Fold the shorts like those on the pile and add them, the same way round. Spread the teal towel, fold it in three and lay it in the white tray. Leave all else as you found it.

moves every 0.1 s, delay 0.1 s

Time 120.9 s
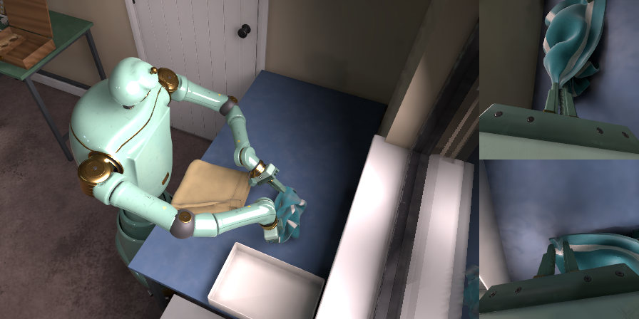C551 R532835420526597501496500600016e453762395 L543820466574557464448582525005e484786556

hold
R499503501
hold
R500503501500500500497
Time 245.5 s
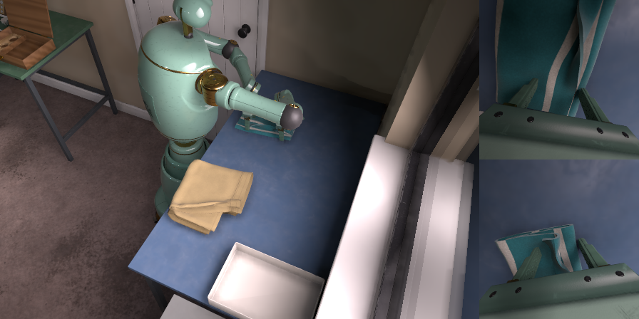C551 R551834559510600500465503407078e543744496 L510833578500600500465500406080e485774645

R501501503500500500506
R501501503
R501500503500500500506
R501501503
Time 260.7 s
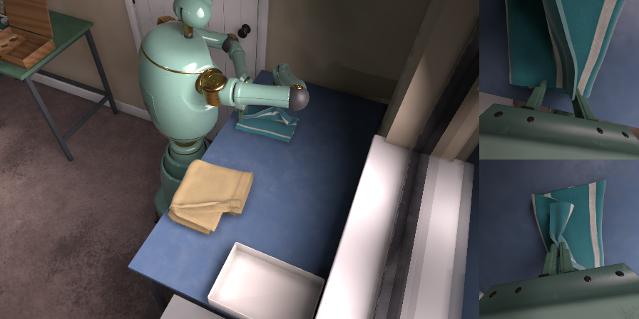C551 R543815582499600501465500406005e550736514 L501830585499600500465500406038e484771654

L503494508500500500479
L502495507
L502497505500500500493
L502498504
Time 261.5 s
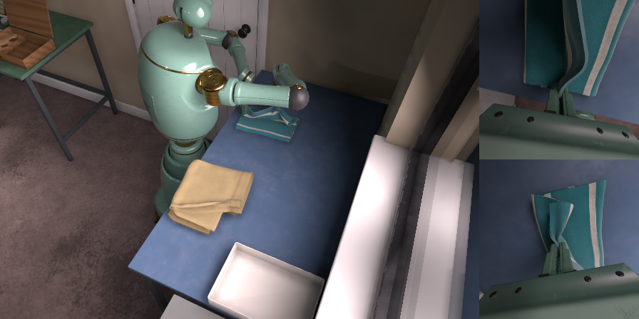C551 R543815582499600501465500406005e550736514 L503827590499600500465499406003e483770659

L501499502
hold
hold
hold
R500500501 L500498501
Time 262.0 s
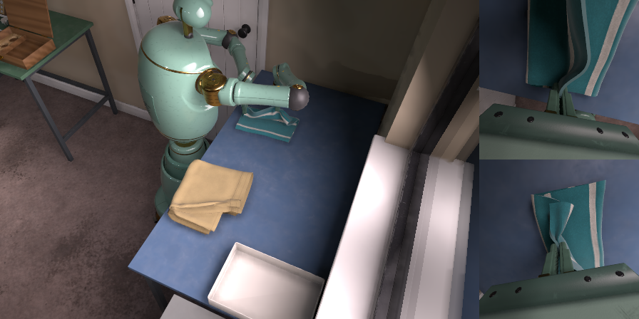C551 R543815582499600501465500406005e550736514 L503827591499600500465499406003e483770660

R501499502 L500497502
R501498503 L500495504
R502498505 L501493507
R502498506 L502491509
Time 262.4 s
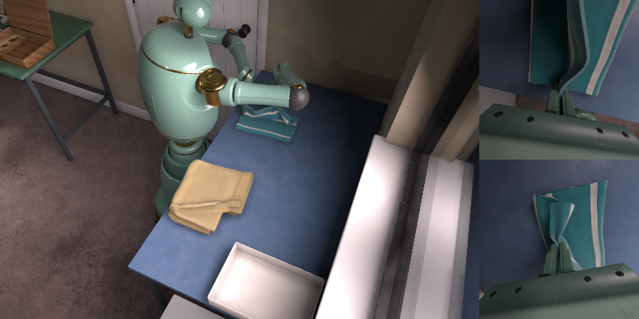C551 R543815583499600501465500406005e550736515 L504825592500600500465499406003e483769661

R503497507 L502490511
R504497508500500499500 L502490511
R503497509 L502490511
R503498509 L502491512501500500500
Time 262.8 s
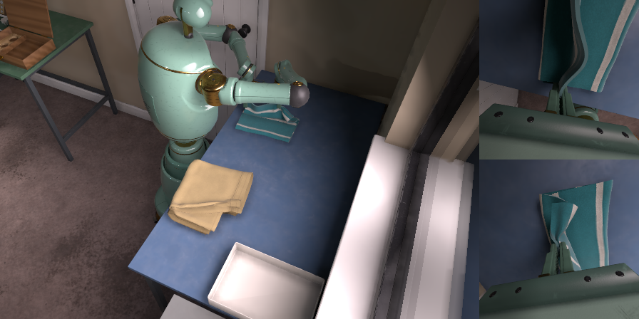C551 R545814587500600500465500406005e550736518 L505821597500600499465499406003e483765665

R504498509 L503491512501500499500
R504498509 L504492512
R504498509 L504493512
R504498509 L504493513
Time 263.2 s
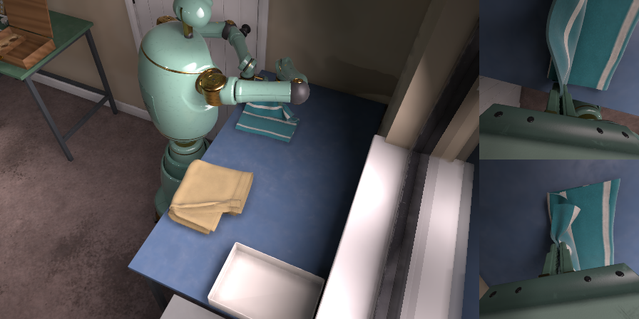C551 R547814591500600500465500406005e551736522 L506818602500600500465500406003e482762669

R504498510 L504493512
R504498510 L504493513
R504498510 L504494513e495499509
R505499511 L504495513e495500509
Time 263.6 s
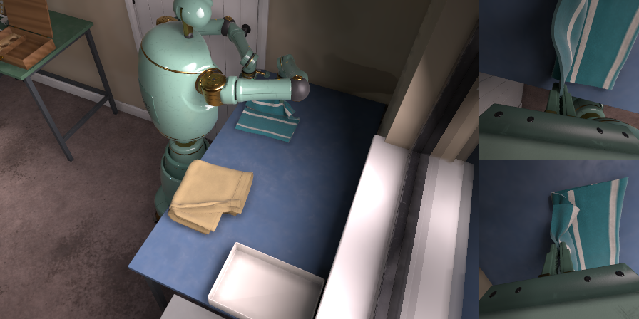C551 R549813595500600500465500406005e551735526 L508815607500600500465500406003e480760673

R505499511 L504495513e496499509
R504499509 L504495512
R503499507 L503496510
R502499505 L502498506
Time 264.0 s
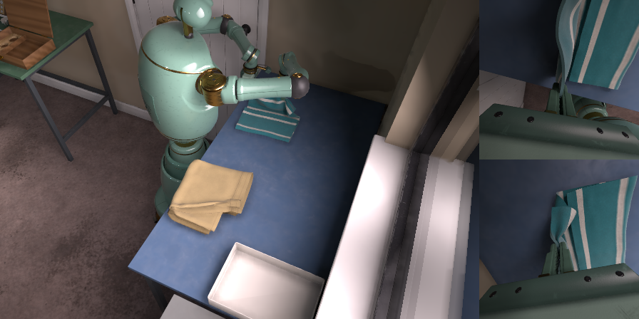C551 R551813599500600500465500406005e552736530 L510813613500600500465500406003e478760677

R501499503 L502499504
hold
hold
hold
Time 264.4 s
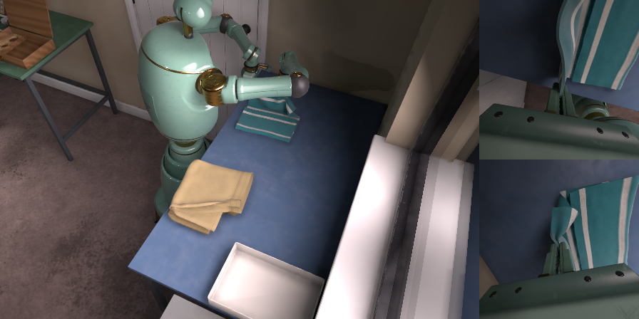C551 R551813601500600500465501406005e552736532 L510812615500600500465500406003e478759679

L499499499
R499499498499500500500 L498499498
R498498496 L498498497
R498497493 L497497495
R498496491 L496497493
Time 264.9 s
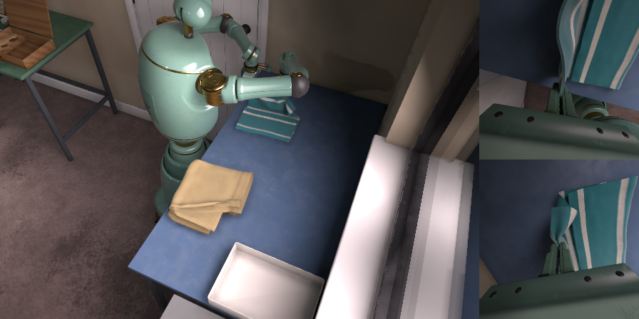C551 R551812600500600500465500406005e552735531 L510812614500600500465500406003e478759678

R496497489 L495498491
R496498488 L495498490
R496498487 L495498489
R496498486 L494499488
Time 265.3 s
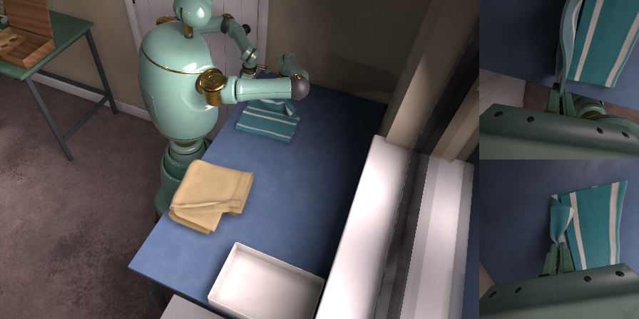C551 R550811595500600500465500406005e551734527 L508811610500600500465500406003e480758676

R495500486 L494500488
R495502486 L495501488
R496503487 L495503488
R497505487 L494505487
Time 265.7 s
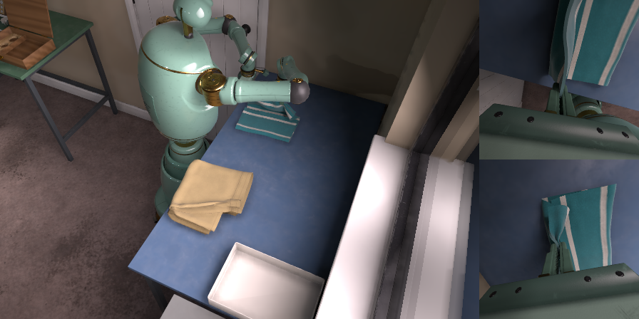C551 R548812589500600500465500406005e551734521 L506812604500600500465501406003e482757673

R496507488 L495507488
R496508488 L495508488
R496508488 L495508489
R496508488 L495508489
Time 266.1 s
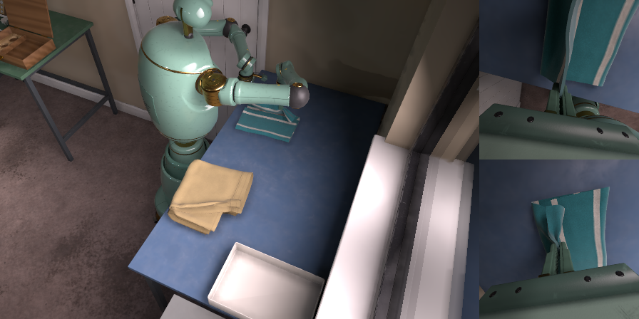C551 R547815583500600500465500406005e550736516 L504815599500600500465501406003e483759668

R495508489 L495509489e500511491
R496509490 L495509489
R496509490 L496509490499500500500
R496510490 L496509490
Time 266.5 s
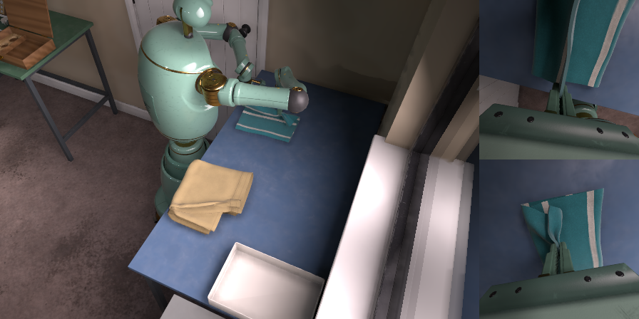C551 R545819579500600500465500406005e549737512 L502819594500600500465500406003e484763664

R496510490 L495510490
R496509490 L495510490
R496509490 L496509491
R496510490 L496509490
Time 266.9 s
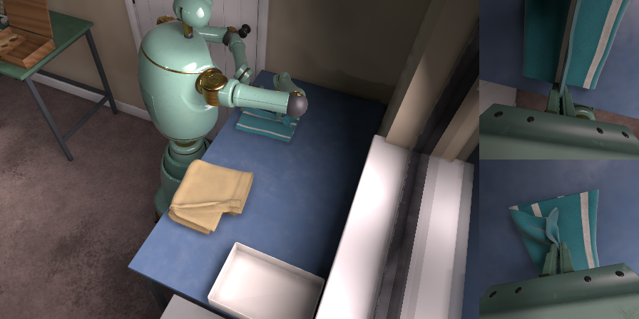C551 R544823574500600500465500406005e548740509 L501823590500600500465500406003e484766661

R496510490 L496509490
R496509491 L496509492
R496508493 L496508493
R497506495 L497507494
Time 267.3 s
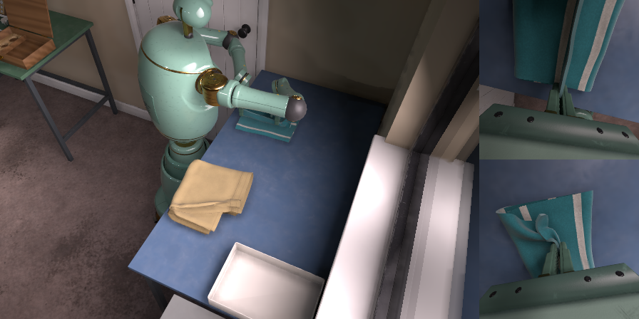C551 R542828570500600500465500406005e547742505 L499828586500600500465500406003e484769657

R498505496 L498505496
R499503497 L498503497
R499502498 L499502498
hold
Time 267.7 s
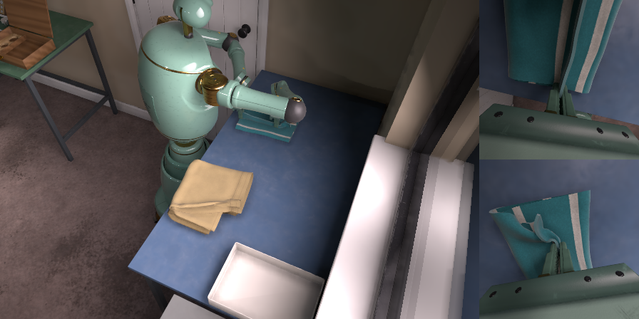C551 R542830569500600500465500406005e547743504 L499830585500600500465500406003e484771655

hold
hold
hold
R500498499500500500514
R500496499500500500516
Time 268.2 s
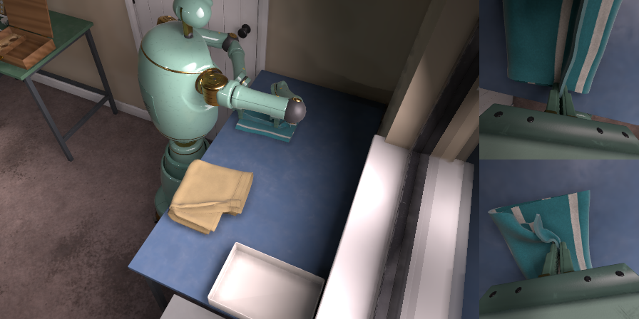C551 R541830568500600500465500406005e547743504 L499830585500600500465500406003e484771655

R499493500
R500489500500500500508
R501486500
R502486500500500500506
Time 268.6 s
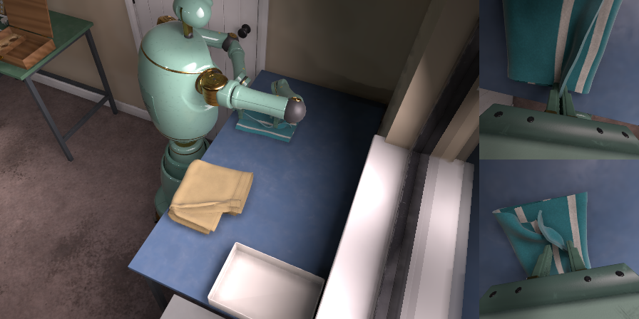C551 R542826568500600500465500406029e546742503 L499830585500600500465500406003e484771655

R503488501
R504492501
R506495501
R507497501500500500505
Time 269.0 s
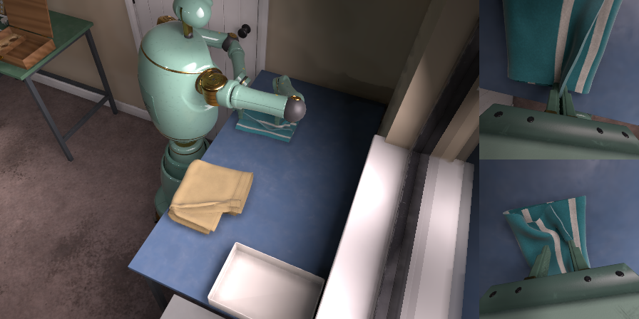C551 R543822569500600500465500406035e546740502 L499830585500600500465500406003e484771655

R509497502
R511497502
R512498502
R514499503500500500504
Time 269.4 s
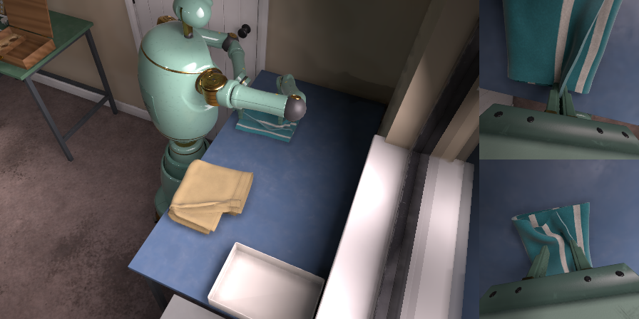C551 R548821569500600500465500406040e546739502 L499830585500600500465500406003e484771655

R514499503
R514499503
R510499502
R506499501
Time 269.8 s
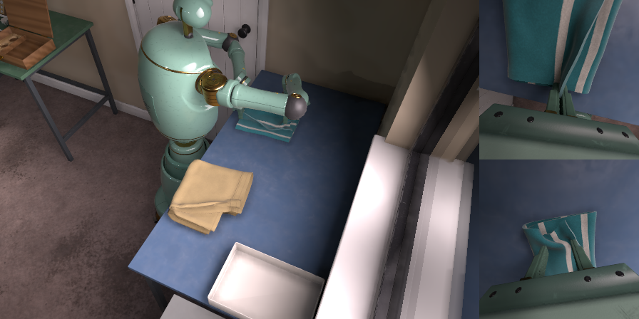C551 R554821571500600500465500406044e547739504 L499830585500600500465500406003e484771655

hold
hold
R500500500
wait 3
R500500501500500500503
R502501503500500500508
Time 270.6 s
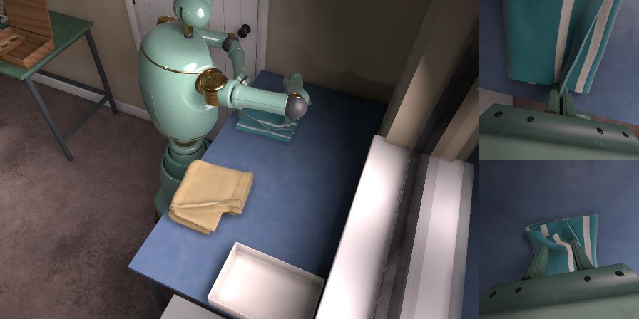C551 R555821571500600500465500406044e547739505 L499830585500600500465500406003e484771655

R504503505
R506504507500500500506
R507505507
R506506507499500500506
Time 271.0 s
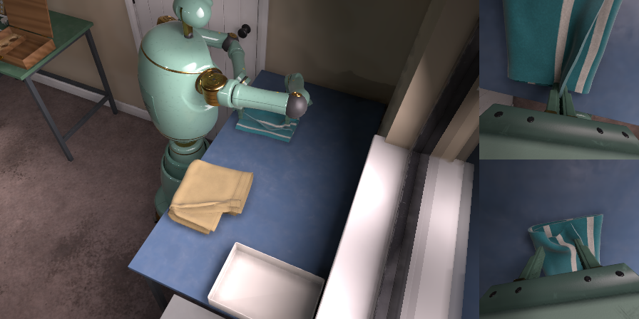C551 R557822573500600500465500406058e548739507 L499830585500600500465500406003e484771655

R505507506
R504507504
R503507502
R502508501
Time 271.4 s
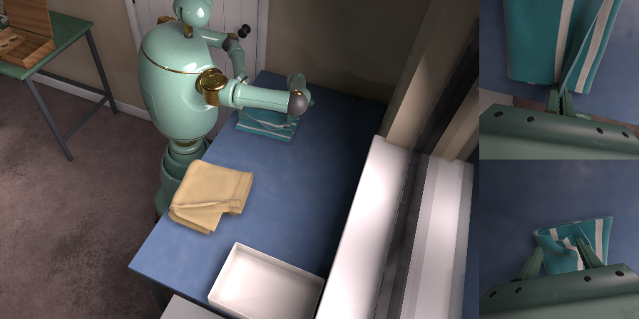C551 R559825576500600498465498406064e549741511 L499830585500600500465500406003e484771655

R501509501
R500510501500500500503
R500510500e501502504
R500510500
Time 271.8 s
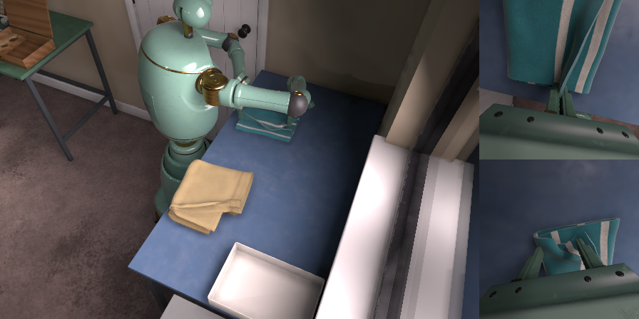C551 R560829576500600498465498406067e549743513 L499830585500600500465500406003e484771655

R500507500
R500504500
R500501500
hold
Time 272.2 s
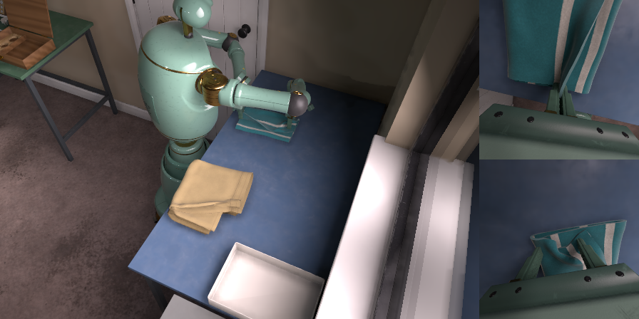C551 R560833576500600499465498406067e550744514 L499830585500600500465500406003e484771655

hold
R500501500
hold
R500501500
hold
R499502500
hold
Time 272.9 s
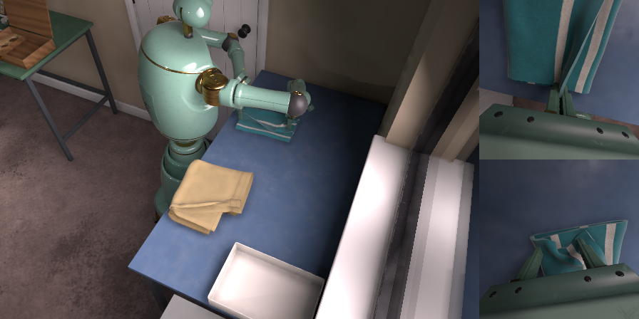C551 R560833576500600499465499406067e550744514 L499830585500600500465500406003e484771655

hold
R500501500
hold
R500502500
hold
R499501500500500500497
R499501499500500500509
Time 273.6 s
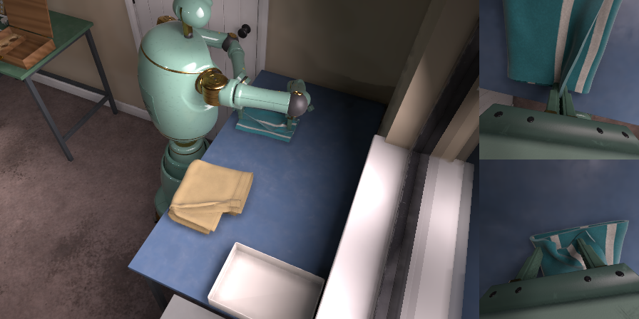C551 R560833576500600499465498406067e550745514 L499830585500600500465500406003e484771655

hold
hold
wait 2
R500502499500500500505
R500502498500499500500
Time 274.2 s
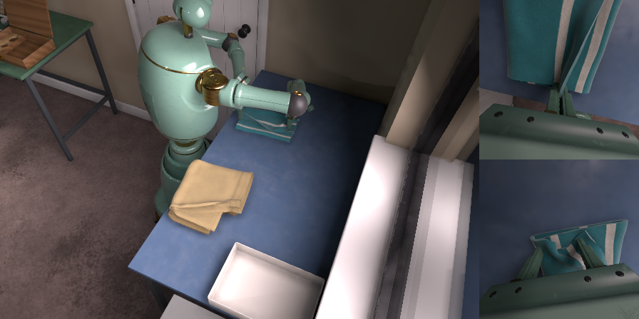C551 R560833576500600499465499406071e550745514 L499830585500600500465500406003e484771655

R499501497500498500504
R499502497500498500500
R499502497500498500505
R499502496500498501500
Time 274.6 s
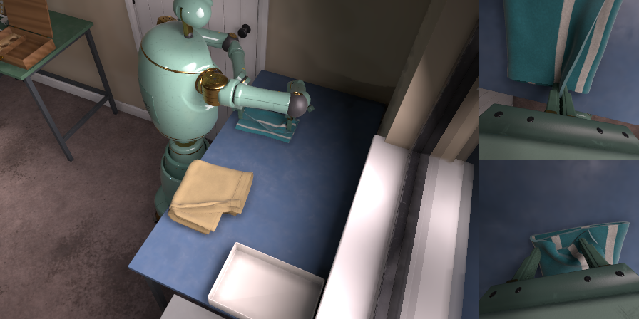C551 R560834575500600499467499406079e550745513 L499830585500600500465500406003e484771655

R500501496500498500504
R500501496500498500500
R499502497500497500505
R499502497
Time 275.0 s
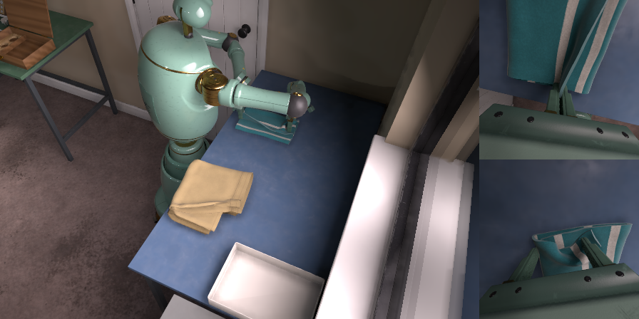C551 R560834574499600499470498405088e549744512 L499830585500600500465500406003e484771655

R500501497500498500504
R500502496500498500500
R500502497500497500504
R500501497
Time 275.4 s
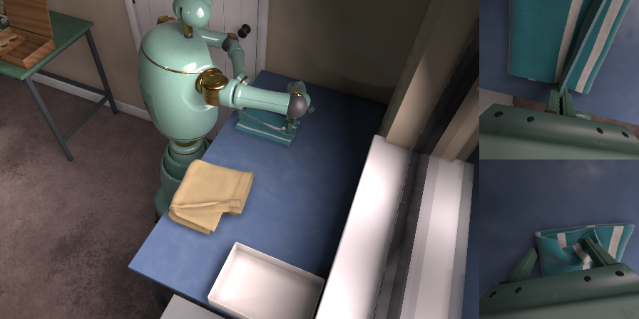C551 R560834573499600498473498404095e549744512 L499830585500600500465500406003e484771655

R500501497501498500505
R500502497501497499500
R500502496501497499504
R500501496501498500500
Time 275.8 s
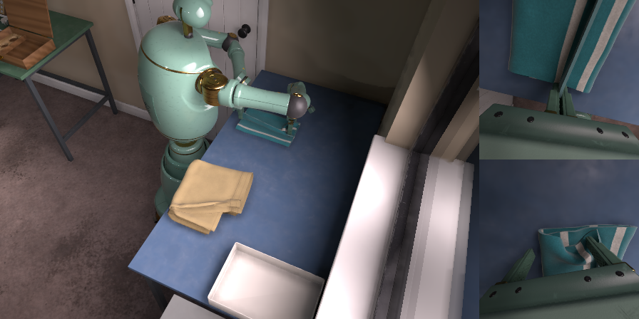C551 R560834572500600498476498403104e549744511 L499830585500600500465500406003e484771655

R500501497500498500500
hold
hold
R500500500
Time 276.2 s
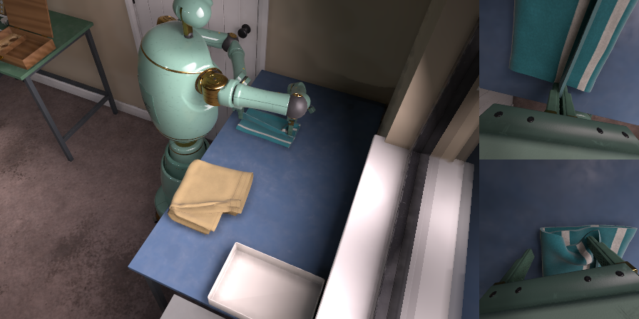C551 R560834571499600498478498403104e549744510 L499830585500600500465500406003e484771655

R500498499501500500500
R500494499
R500490499501500500497
R500488500
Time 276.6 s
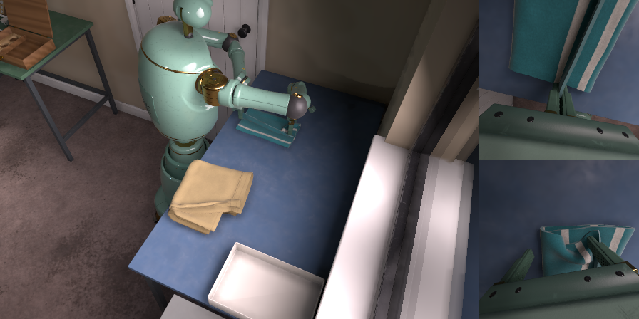C551 R560832571499600498478498403104e549743510 L499830585500600500465500406003e484771655

R500488499500501499492
R499491497500502500500
R498495496499503500489
R497496493498503500500
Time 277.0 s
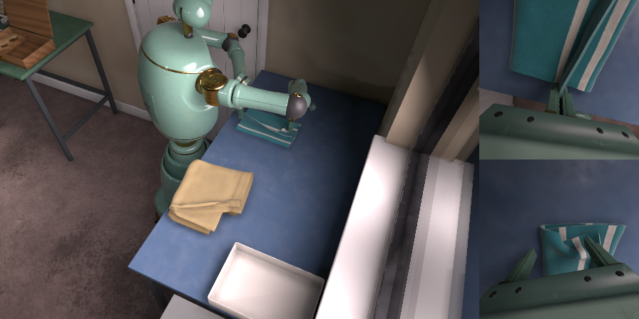C551 R560828570499600499475499403082e548741508 L499830585500600500465500406003e484771655

R496497489498504501490
R495498486499505501500
R494499484498505501489
R494499483498504501500
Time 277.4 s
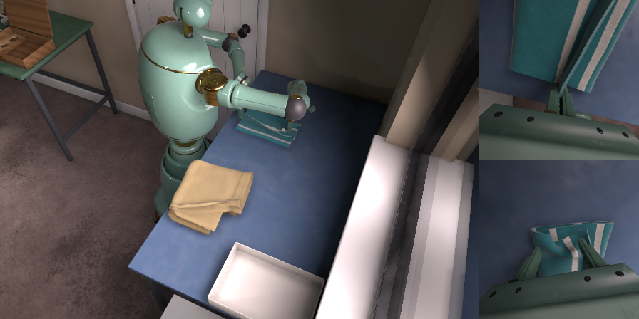C551 R559827565498600496469496405061e547740504 L499830585500600500465500406003e484771655

R494499483498504501490
R494499483498504500500
R494500484498504500492
R494502485497505501500
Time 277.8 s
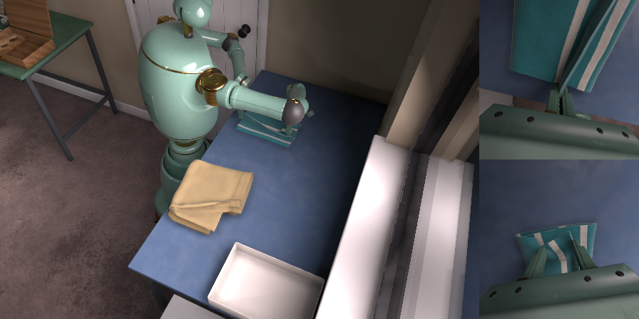C551 R556827558497600494464493407043e544740499 L499830585500600500465500406003e484771655

R495505486497505502497
R497508490498504501500
R498509495498502501500
R499509498
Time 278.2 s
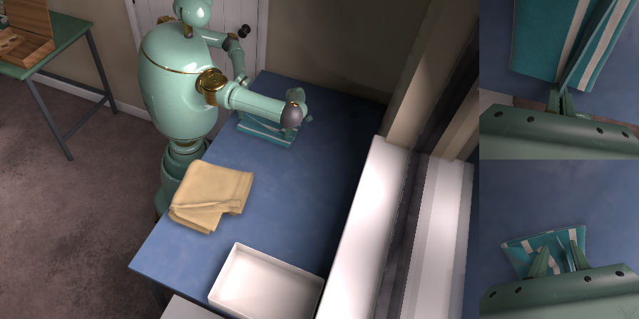C551 R555830553495599490458489410040e543741496 L499830585500600500465500406003e484771655

R499509500
R499507500
R500504500
hold
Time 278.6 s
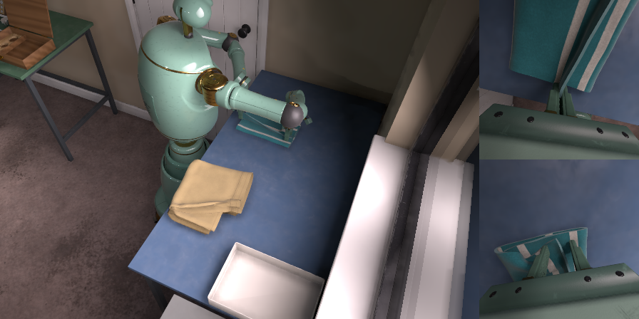C551 R554833552495599490458488410040e544743497 L499830585500600500465500406003e484771655

hold
L500499501
L500497503
L501494505
L502493506
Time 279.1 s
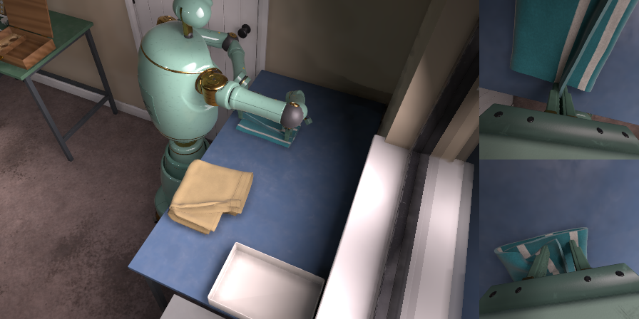C551 R555833553495599490458489410039e544743497 L499829585500600500465500406003e484770656

L503493507
L503492507
L502492507
L502493507e500497505
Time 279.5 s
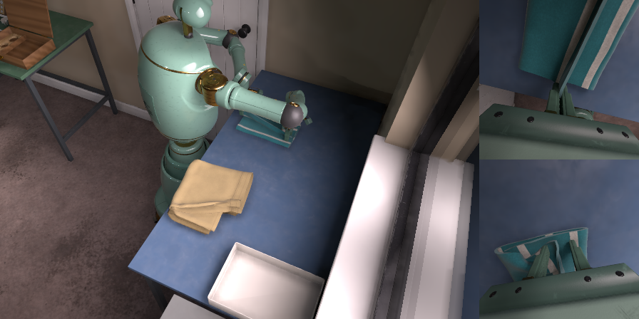C551 R555833553495599490458489410039e544743497 L500826588500600500465500406003e484768658

L503493507501500500500e500497505
L502493507
L501494505
L501496503
